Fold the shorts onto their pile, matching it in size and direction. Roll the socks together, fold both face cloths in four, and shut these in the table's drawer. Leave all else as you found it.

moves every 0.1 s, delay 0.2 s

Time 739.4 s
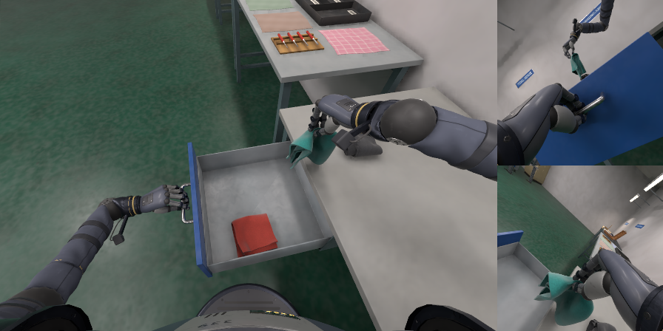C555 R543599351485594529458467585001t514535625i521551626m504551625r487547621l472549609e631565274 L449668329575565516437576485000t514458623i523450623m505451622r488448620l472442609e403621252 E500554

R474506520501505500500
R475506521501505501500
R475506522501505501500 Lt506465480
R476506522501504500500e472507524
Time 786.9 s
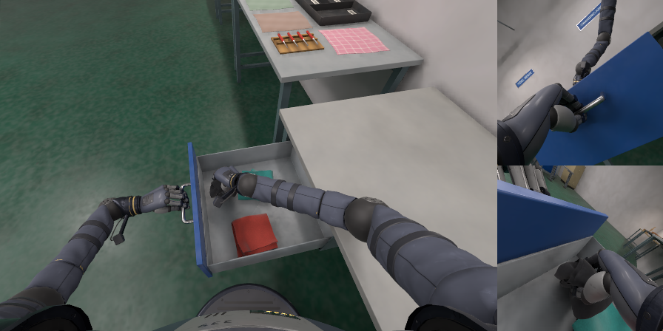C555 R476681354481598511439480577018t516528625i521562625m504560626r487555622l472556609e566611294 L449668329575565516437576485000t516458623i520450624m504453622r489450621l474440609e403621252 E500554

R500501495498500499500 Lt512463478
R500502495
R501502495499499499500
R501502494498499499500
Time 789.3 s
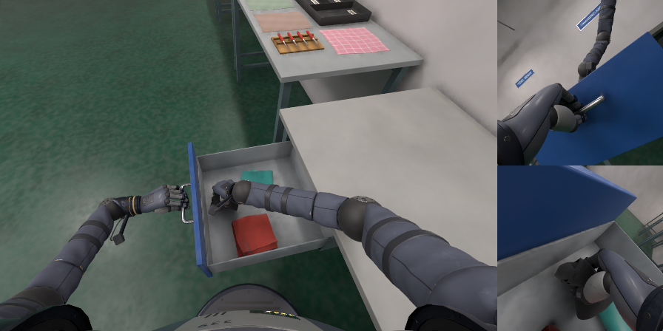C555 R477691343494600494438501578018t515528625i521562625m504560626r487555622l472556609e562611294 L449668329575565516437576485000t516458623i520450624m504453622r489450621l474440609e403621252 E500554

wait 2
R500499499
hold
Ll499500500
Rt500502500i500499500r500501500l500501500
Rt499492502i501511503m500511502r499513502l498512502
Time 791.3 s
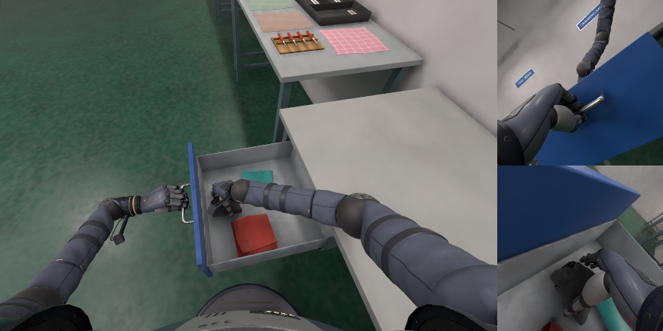C555 R477690342496600492438504578096t515491624i521603625m504603625r487604622l472602603e561610296 L449668329575565516437576485000t516458623i520450624m504453622r489450620l474440609e403621252 E500554

R501480500e508494505
R500477499e508493505
R500474499e509491506
R501471499e509490507
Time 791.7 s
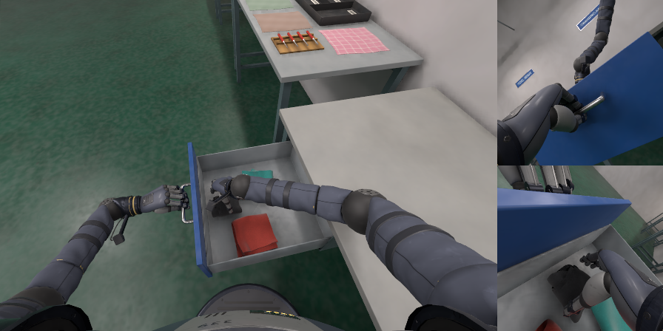C555 R477683342496600492438504578096t515491624i521603625m504603625r487604622l472602603e564607298 L449668329575565516437576485000t516458623i520450624m504453622r489450620l474440609e403621252 E500554

R500467499e509489508
R500464499e509487509 Lr500502499
R500462499e508485510
R500464499e507486509
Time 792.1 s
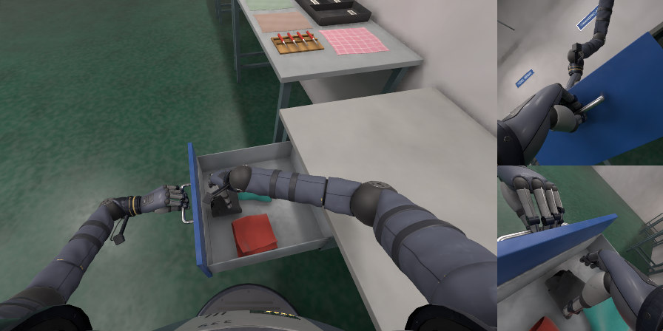C555 R477673342496600492438504578096t515491624i521603625m504603625r487604622l472602603e568604300 L449669329575565516437576485000t516458623i520450624m504453622r489450620l474440609e403621252 E500554

R501478499500500500500e504492505 Lr500503499
Re501497502
hold
Lr501504498
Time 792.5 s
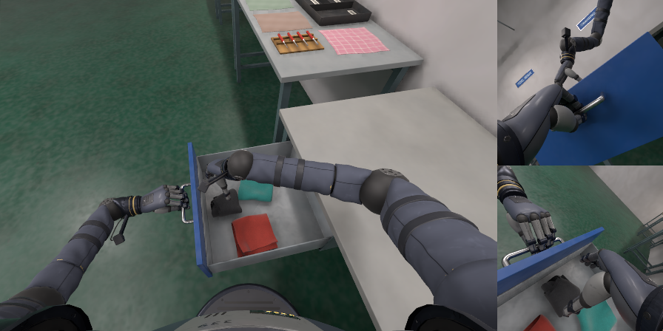C555 R477657342496600492438504578096t515491624i521603625m504603625r487604622l472602603e571598304 L449668329575565516437576485000t516458623i520450624m504453622r488450620l474440609e403621252 E500554

R501499501500501500500t500506500i500496500m500494500r500495500l500496502
R507499505501503500500t500513500i500489500m500487500r500488500l500491504
R514499511501506499500t500512500i500488500m500487500r500488500 Lr500503499
R522500517501510498500t500511500i500489500m500488500r500488500l500494503
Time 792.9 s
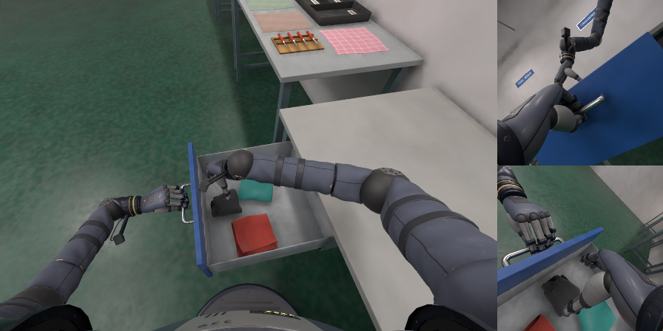C555 R477657342496600492438504578096t515491624i521603625m504603625r487603622l472602603e571598304 L449668329575565516437576485000t516458623i520450624m504453622r488450621l474441609e403621252 E500554

R527501522502513497500t500513500i500488500m500488500r500488500l501490502
R530501523502514497500t500514500i500489500m500488500r500488500l501483502 Lr500504498
R530501523502515497500t500512500i500489500m500488500r500488500
R531503522502515497500t500510500i500488500m500488500r500488500l500489500
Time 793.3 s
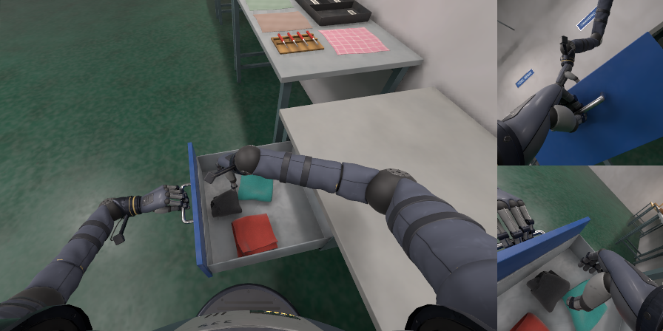C555 R484657349497600493448504585066t515506624i521588626m504587625r487588622l472593608e575598303 L449668329575565516437576485000t516458623i520450624m504453622r488450621l474441609e403621252 E500554

R530504521501515498500t500509500i500488500m500488500r500488500l500489500e507497500 Lr501505498
R530507520500514498500t500509500i500487500m500488500r500488500l500489500
R531510520500513498500t500510500i500487500m500488500r500488500l500489500
R530514518500513499500t500511500i500494500m500495500r500495500l500495500
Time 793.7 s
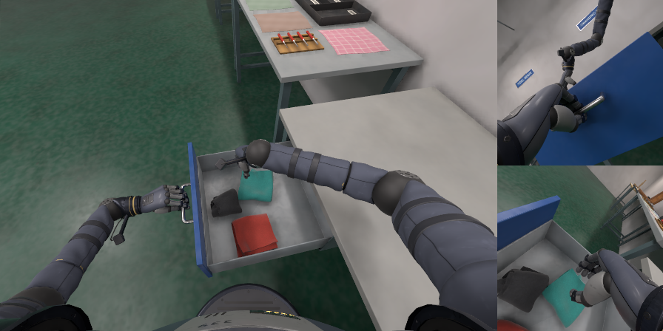C555 R498658359500600496469504595035t515521624i521572626m504571625r487572622l473574609e578598303 L449668329575565516437576485000t516458624i520450624m504453622r488451621l474441609e403621252 E500554

R529517517500513499500t500504500i500495500m500496500r500495500l500495500
R527520516500513498500t500504500
R524523514500513498500t501504499i500495499m500497500
R519528510500512499500t502513495i499492497m500496498
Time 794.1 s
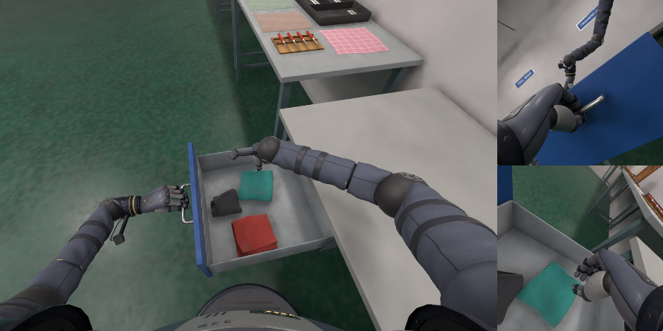C555 R513665369502600495491505599011t515534625i521560626m504559625r487560622l472562609e579599301 L449668329575565516437576485000t516458624i520450624m504453622r488451621l474441609e403621252 E500554

R514530506501510499500t500501500i500500499m500499500
R508524503501507500500m500501500
R504517501501504500500i500504501e492503499
R502507500
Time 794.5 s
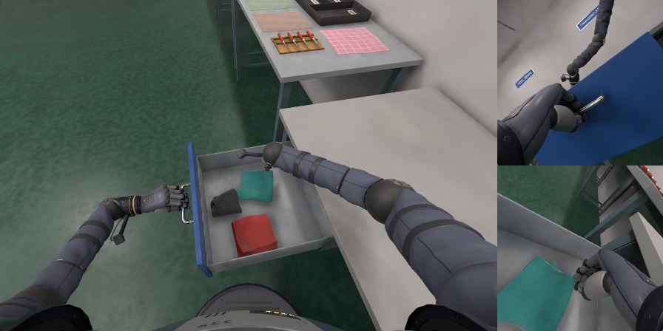C555 R521677374503600494510506599000t516541622i521554624m504556624r487558622l472560609e574603300 L449668329575565516437576485000t516458624i520450624m504453622r488451621l474441609e403621252 E500554

R501501499
R501499499500500500500
hold
hold
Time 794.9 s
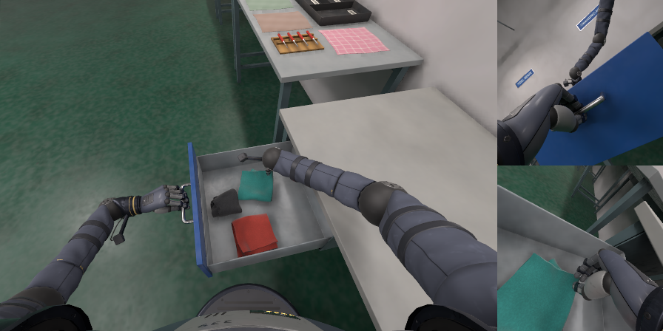C555 R522682375503600494513505599006t515536624i521558625m504557625r487558622l472560609e572604300 L449668329575565516437576485000t516458624i520450624m504453622r488451621l474441609e403621252 E500554

hold
R500500499
R501502498
R501504497
R502504497501500500500
R501504497
R501505497501500500500
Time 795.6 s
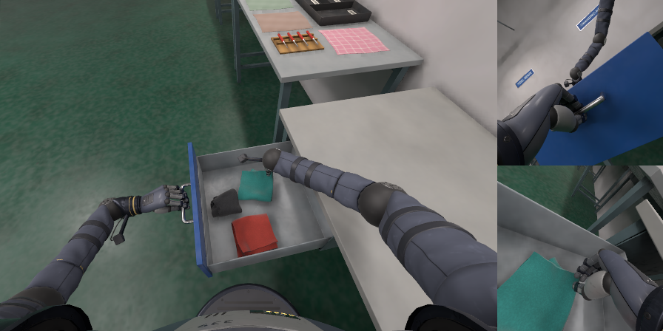C555 R523683375503600494513505599006t515536624i521558625m504557625r487558622l472560609e572604299 L449668329575565516437576485000t516458624i520450624m504453622r488451621l474441609e403621252 E500554

R501505498
R501504498
R501504498
R501505498
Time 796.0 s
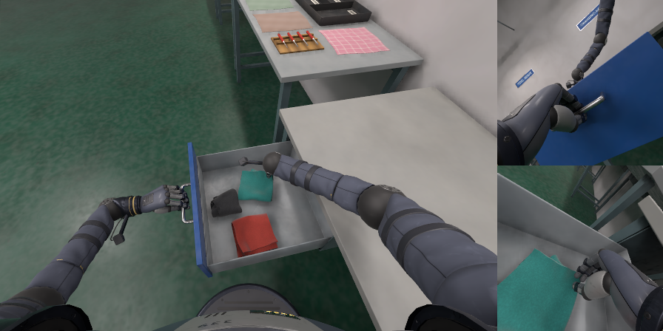C555 R523686374503600496513504599006t515536624i521558625m504557625r487558622l472560609e572605298 L449668329575565516437576485000t516458624i520450624m504453622r488451621l474441609e403621252 E500554

R501505499
R501504499
R500504499
R501505499
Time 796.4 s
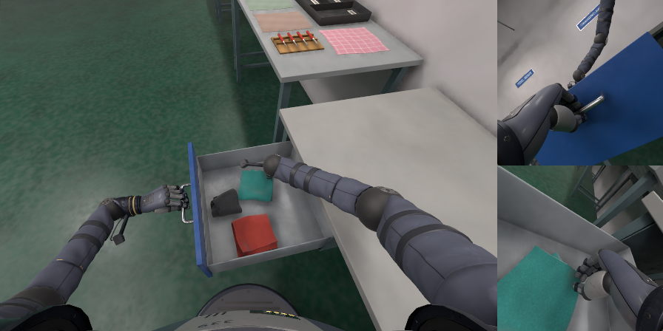C555 R523688373503600496513504599006t515536624i521558625m504557625r487558622l472560609e571606298 L449668329575565516437576485000t516458624i520450624m504453622r488451621l474441609e403621252 E500554

R501505499
R501505499
R501505499m500502501
Rm500502502
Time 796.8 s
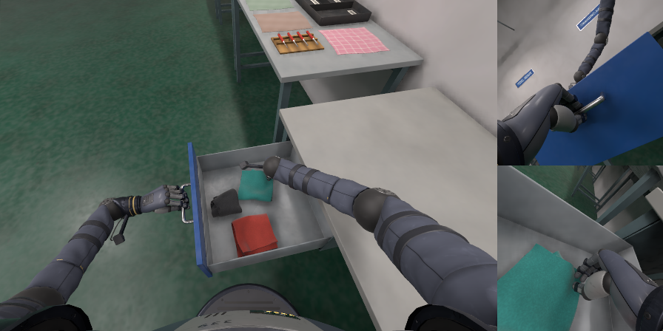C555 R523690373503600496513504599006t515536624i521558625m504557624r487558622l472560609e570607297 L449668329575565516437576485000t516458624i520450624m504453622r488451621l474441609e403621252 E500554

R500501499i501499500m500503502
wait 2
Rt500499500
R500497499i500500501
R500493499
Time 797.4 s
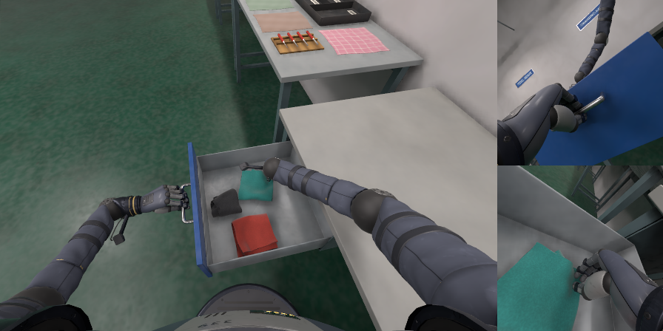C555 R523692374503600496513504599005t515537624i521557625m504557625r487558622l472560609e569607297 L449668329575565516437576485000t516458624i520450624m504453622r488451621l474441609e403621252 E500554

R500488499501500500500
R501484499
R500482499m500500499
R500483499i500500499m500499499
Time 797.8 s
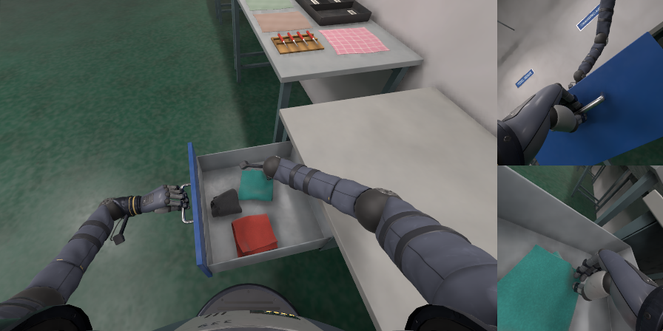C555 R523688373503600496513503599007t515536624i521557626m504558626r487558622l472560609e571607297 L449668329575565516437576485000t516458624i520450624m504453622r488451621l474441609e403621252 E500554

R501486499
R500490500
hold
R500498499 Lr501505497
